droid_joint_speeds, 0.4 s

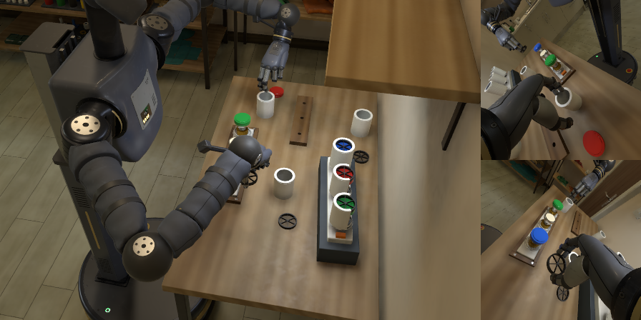R joints 80 50 -77 120 100 -62 -22, 414 -79 135, 0 1 -100, 3 100 1, 45, tips 15 17 124, 24 77 125, 6 77 125, -10 42 56, -22 42 51. L joints 69 83 -72 100 126 -87 -88, 391 377 107, -1 -2 -100, 23 97 -2, 62, tips 15 -8 125, 24 -85 125, 6 -85 125, -10 -41 66, -22 -39 60. Torso joints 675. Base. Camera 572 -934 1075, -14 69 -71, 98 21 0

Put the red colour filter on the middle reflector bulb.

[0.20, -0.29, -0.08, 0.35, -0.21, 0.09, 0.67, 0.69, 0.000, 0.000, 0.000, 0.000, 0.000, 0.000, 0.000, 0.000, 0.000, 0.000, 0.000, 0.000, 0.000, 0.000, 0.000, -0.12, -0.06, -0.06, -0.61, -0.02, -0.10, -0.48, 0.35, 0.000, 0.000, 0.000, 0.000, 0.000, 0.000, 0.000, 0.000, 0.000, 0.000, 0.000, 0.000, 0.000, 0.000, 0.000, -0.008, 0.000, 0.000, 0.000]
